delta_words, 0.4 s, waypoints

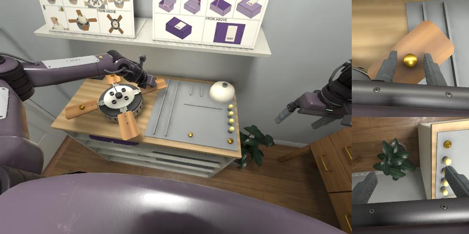R 419 404 238, 0 100 0, -98 0 18, 110. L -140 538 573, 20 81 55, 94 0 -34, 42. Base. Head 10 57. Camera 1496, 0 84 54, 100 0 0

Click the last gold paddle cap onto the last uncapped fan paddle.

R right 1 tipaway 0 L right 4 up 16 near 11 tipaway 0 B500500500
